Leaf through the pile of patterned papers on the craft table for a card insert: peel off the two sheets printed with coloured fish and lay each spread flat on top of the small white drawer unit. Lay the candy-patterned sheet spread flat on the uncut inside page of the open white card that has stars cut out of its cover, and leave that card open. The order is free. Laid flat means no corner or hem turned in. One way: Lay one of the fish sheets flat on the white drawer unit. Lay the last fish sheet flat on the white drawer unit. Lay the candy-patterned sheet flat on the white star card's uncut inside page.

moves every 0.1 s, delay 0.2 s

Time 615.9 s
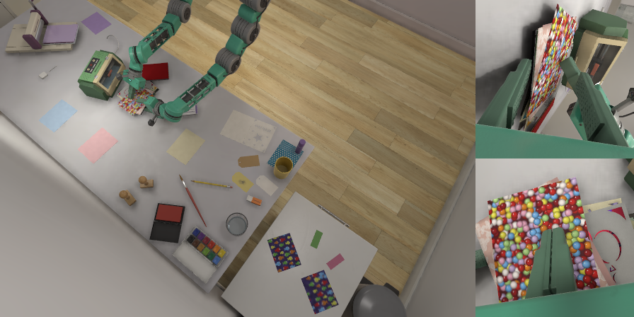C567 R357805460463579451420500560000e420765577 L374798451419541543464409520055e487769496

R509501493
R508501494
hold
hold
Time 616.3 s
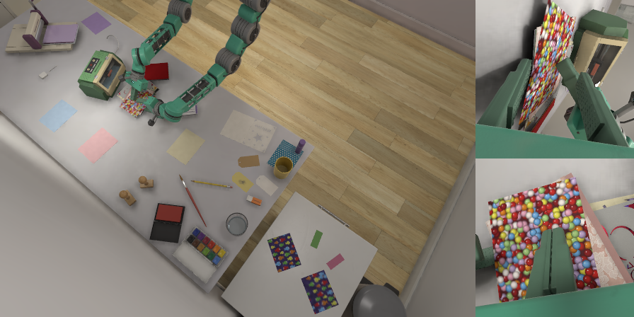C567 R361805457463579451420500560000e421765575 L374799451419541543464409520055e487769496

R500500500
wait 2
L501501502
L503501505
L505501509
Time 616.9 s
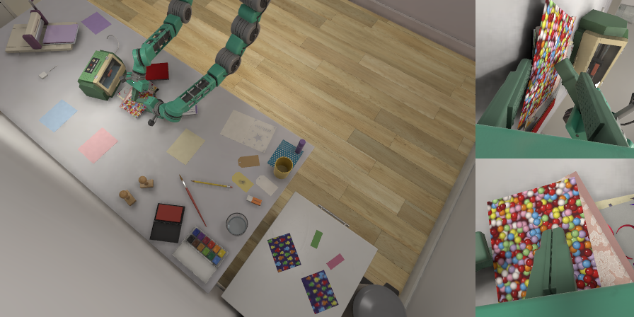C567 R362805457463579451420500560000e421765575 L374799451419541543464409520055e487769496

L506500511
L506500512
L505500511
L503500510
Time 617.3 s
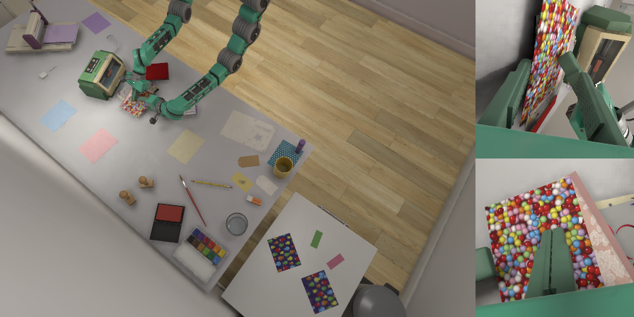C567 R362805457463579451420500560000e421765575 L376799455419541543464409520055e490772499

L502500507
L501499504
hold
hold
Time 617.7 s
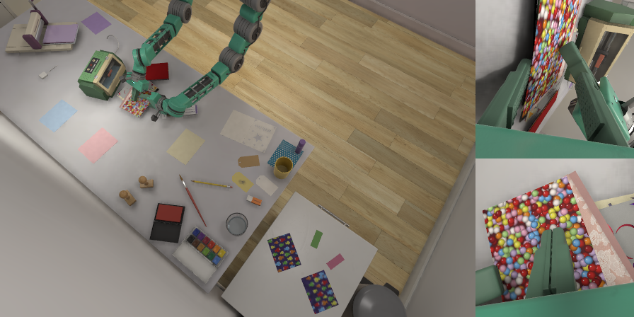C567 R362805457463579451420500560000e421765575 L377799458419541543464409520055e491773501

hold
R500490502 L500499500500500500460
R500480504 L500497500500500500460
R500467508 L501494500500500500460
R502463514501500499500 L500491500
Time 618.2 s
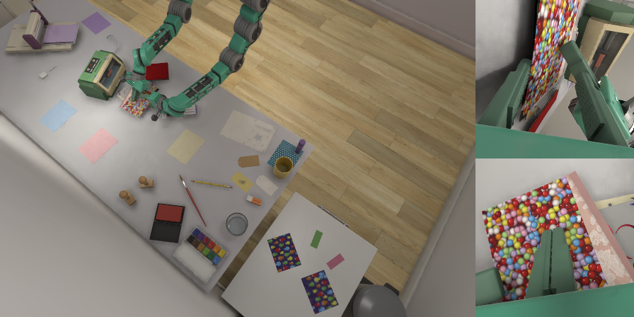C567 R362805457463579451420500560000e421765575 L377799458419541543464409520055e491773502

R505458522502500498500 L499490500500500500460
R508458528503500498500 L498490501500500500460
R510460534504500497500 L497493502500500500467
R511462536505500497500 L496497502
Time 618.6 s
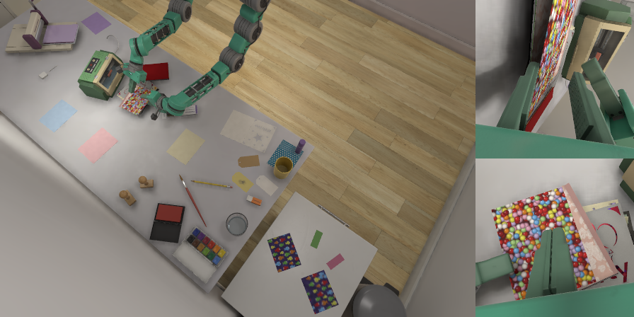C567 R362791462464579451420500560000e421764577 L377796458419541543464409520032e491773502

R511463537505500497500 L496500502
R511464535504500497500 L495500502
R510468532504500497500 L496500502
R509472529504500497500 L497500502
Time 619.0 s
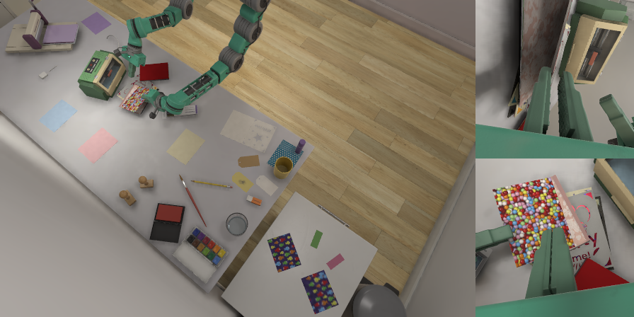C567 R367774477466583456420500560000e423763583 L376794459419541543464409520003e490772501

R508476525
R506480520502500498500 L500498500
R504488513502500498500 L500496500
L500492500
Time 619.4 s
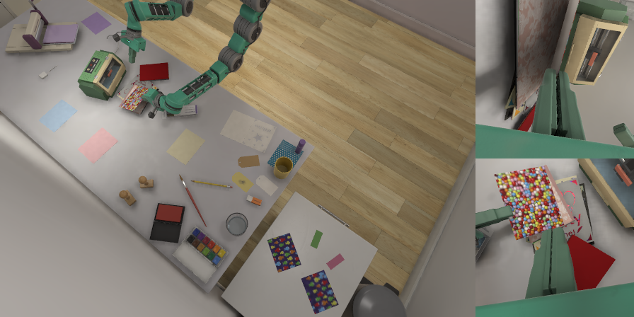C567 R370764487469586459420500560000e423761585 L375794459419541543464409520001e490772501

L501485499
L503477499
L512467500
L521462502
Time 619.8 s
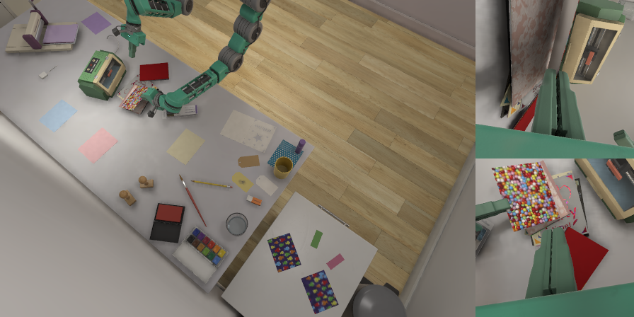C567 R370762489470587460420500560000e423760585 L375791459419541543464409520001e490772501

L537465506500499500500
R501500500 L548474509501498500500
L557481512501498500500
L559483512
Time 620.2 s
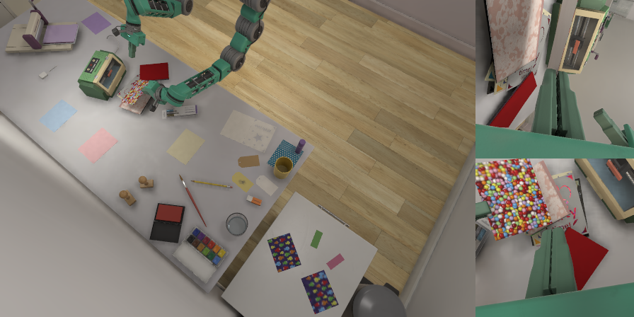C567 R370762489470587460420500560000e423760585 L385777460419541542464409519001e497774506

L559485512500499500500
L558485512500498500500
L557486512
L556486512501499500500
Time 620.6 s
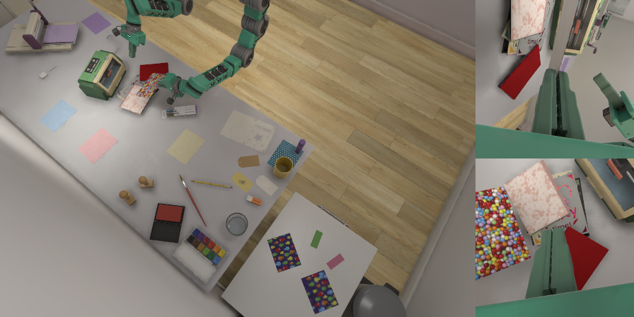C567 R370762489470587460420500560000e423760585 L406771465418541539463409518001e508777516

L550488510501499500500
L542490509
L526494506500500500500
hold
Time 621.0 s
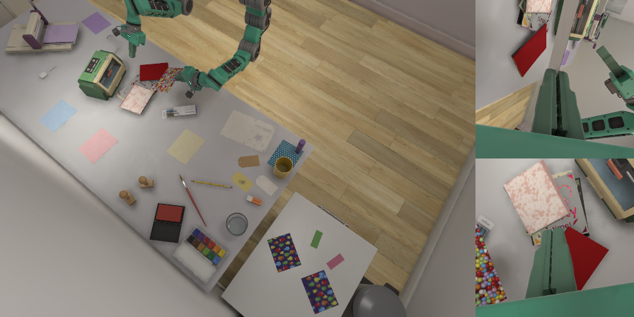C567 R371762489470587460420500560000e423760585 L426766469417541537463409517001e515778525

hold
hold
hold
hold
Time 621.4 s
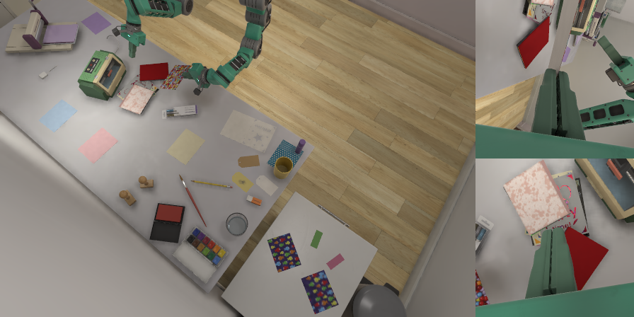C567 R370762489470587460420500560000e423760585 L431764470417541537463409517001e516778527

B499506500
B496516500
B493528500
B490539500
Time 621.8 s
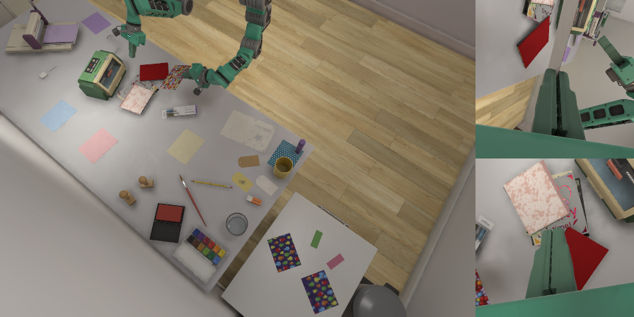C567 R371762489470587460420500560000e425760584 L431765470417541537463409517001e518778525

B488549500
B487557500
B485564500
B484567500
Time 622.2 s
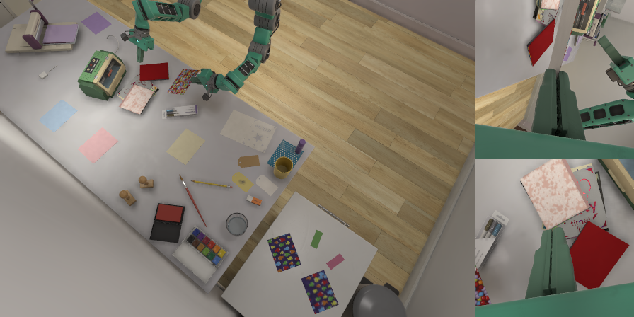C567 R383762481470587460420500560000e436760576 L443765462417541537463409517001e529778518

B484568500
B484566500
B485563500
B486557500
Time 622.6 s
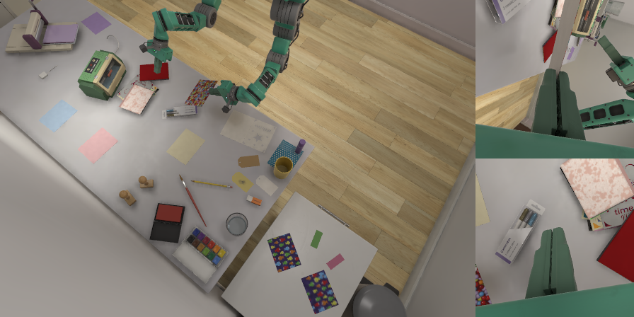C567 R406762464470587460420500560000e459760560 L467765445417541537463409517001e552778502

B488550500
B490541500
B493530500
B496519500
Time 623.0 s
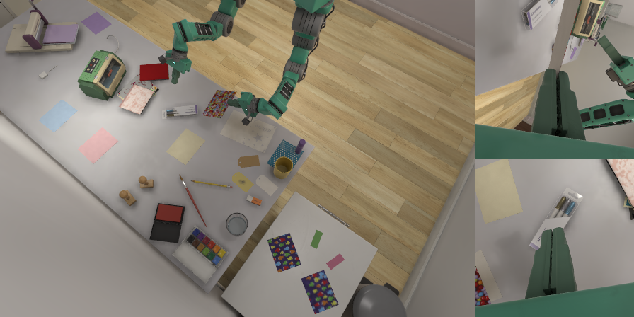C567 R427762450470587460420500560000e479760546 L488765431417541537463409517001e572778487

hold
hold
hold
hold
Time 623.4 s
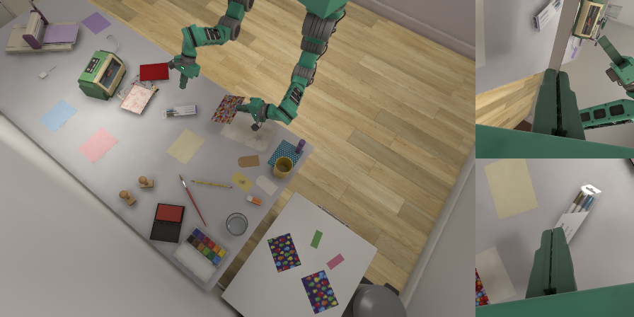C567 R435762444470587460420500560000e487760541 L495764425417541537463409517001e580778482

hold
hold
hold
L501502500
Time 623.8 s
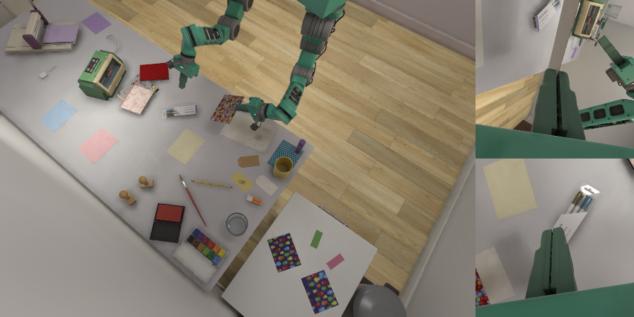C567 R434762445470587460420500560000e487760541 L494765426417541537463409517001e579778482

L509515499499500498500
L518530498498500496500
L524543497498499494500
L525548497498499494500
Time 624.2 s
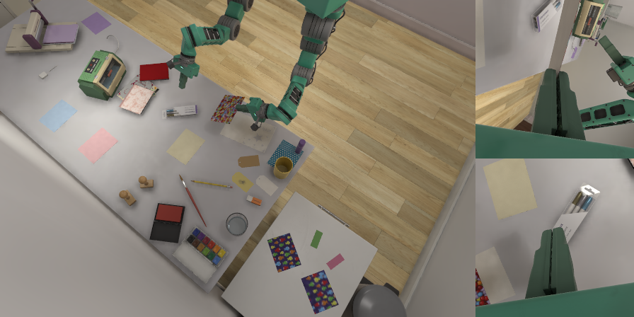C567 R434762445470587460420500560000e487760541 L496768426417542537462409518001e580778484

L520546497498500495500
L515541498498500496500
L509532498
L505525499
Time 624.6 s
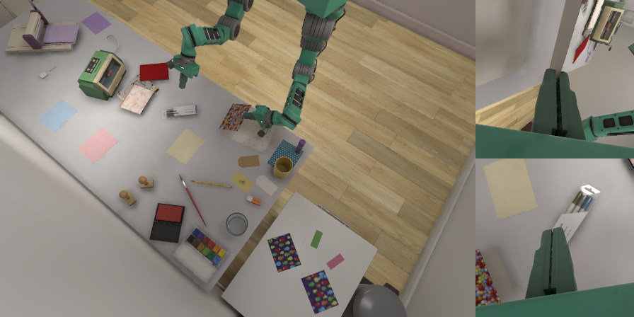C567 R434762445470587460420500560000e487760541 L504783425420548536456412519001e582779489

L502514499
L500506499
hold
hold
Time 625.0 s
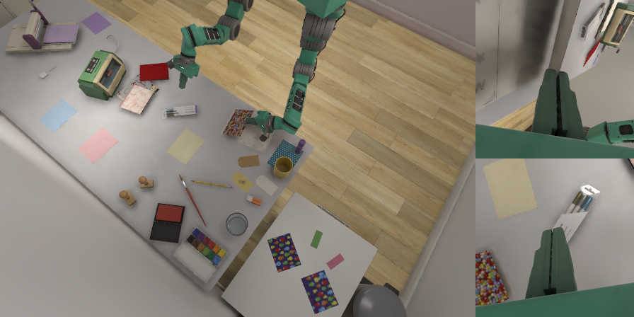C567 R434762445470587460420500560000e487760541 L507793424421550535454413520001e583780491

hold
R500500500500500500540 L501501500500500500540
R500500500500500500540 L501502499500500500540
R500500500500500500540 L501503499500500500540
R500500500500500500540 L501503499500500500540
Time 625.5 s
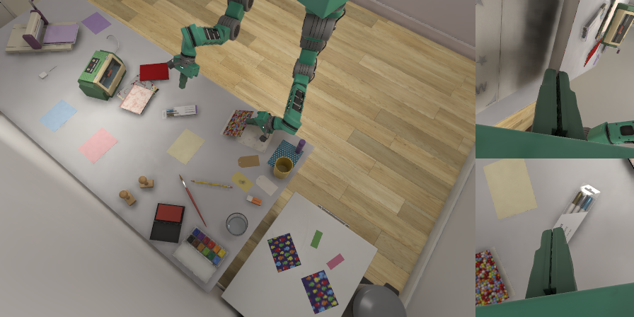C567 R434762445470587460420500560000e487760541 L507793424421550535454413520001e583780491

R500500500500500500540 L501505500500500500540
R500500500500500500540 L501508500500500500538
R500500500500500500540 L500511501
R500500500500500500540 L500511500
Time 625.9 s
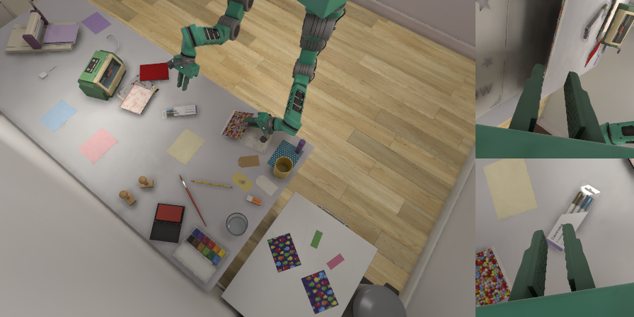C567 R434762445470587460420500560025e487760541 L507795424421550535454413520030e583780491

R500500500500500500540 L499509500
R500500500500500500533 L500507500500500499500
L499506501499500496500
L499504501497500493500
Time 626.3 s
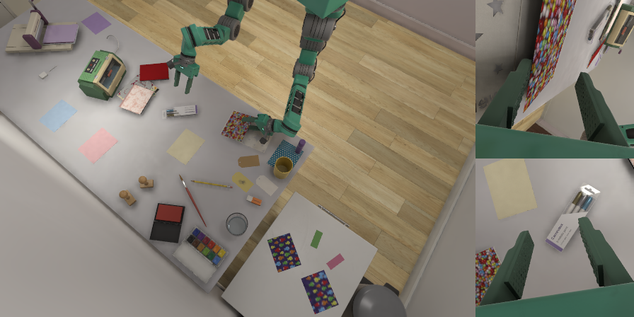C567 R434762445470587460420500560065e487760541 L507799424421550535454413520054e583780492

L499503500495500489500
L501503499494500487500
L511502495494500487500
L521498491495500490500
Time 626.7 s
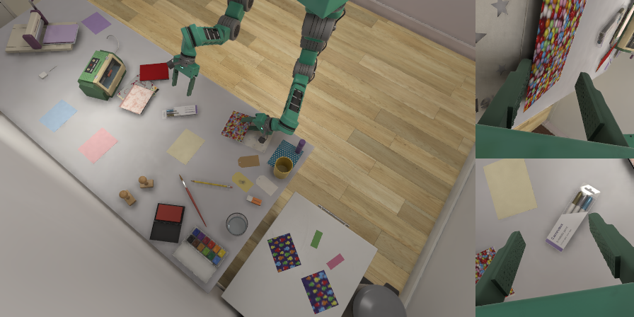C567 R434762445470587460420500560080e487760541 L507800424426559533446419524054e583780492

L526483488
L524466488499500499500
L520453490
L516449493
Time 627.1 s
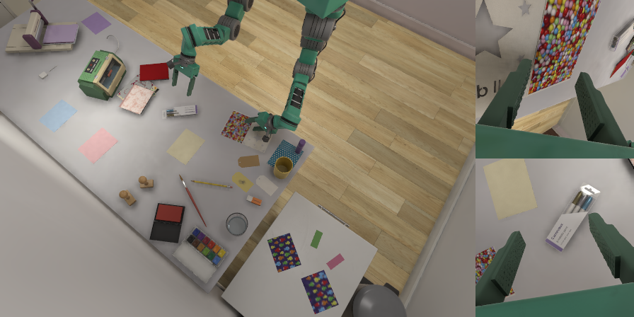C567 R434762445470587460420500560080e487760541 L515795421433568529438427528054e582778489

L512450495
L509453496500500499500
L507458497
L505464498500500499500
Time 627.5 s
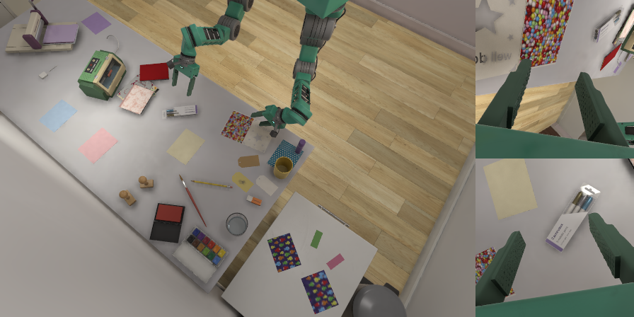C567 R434762445470587460420500560080e487760541 L520778419433568529438427528054e581773486

L503478499
L501490499
hold
L499499500
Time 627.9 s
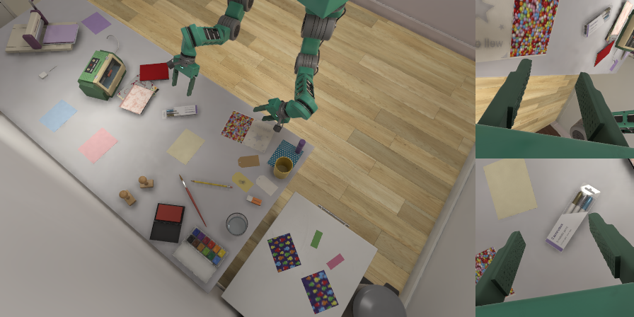C567 R434762445470587460420500560080e487760541 L522767418434569529437428528054e581762484

hold
hold
hold
hold
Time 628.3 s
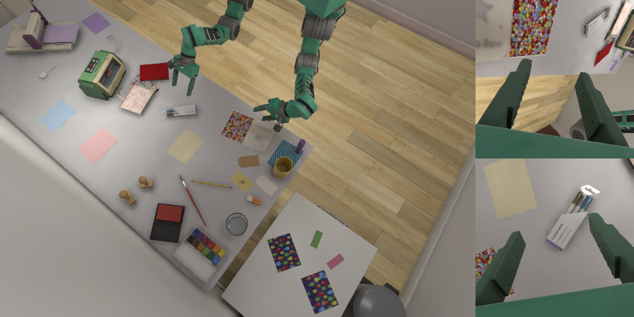C567 R434762445470587460420500560080e487760541 L522767418434569529437428528054e581761484

hold
hold
hold
hold
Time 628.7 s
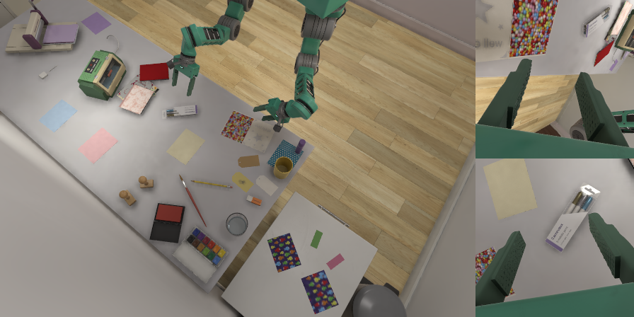C567 R434762445470587460420500560080e487760541 L522767418434569529437428528054e581762484

hold
hold
hold
hold
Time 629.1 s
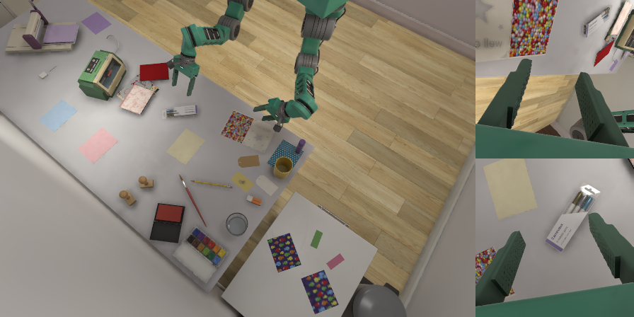C567 R434762445470587460420500560080e487760541 L522767418434569529437428528054e581762484

done
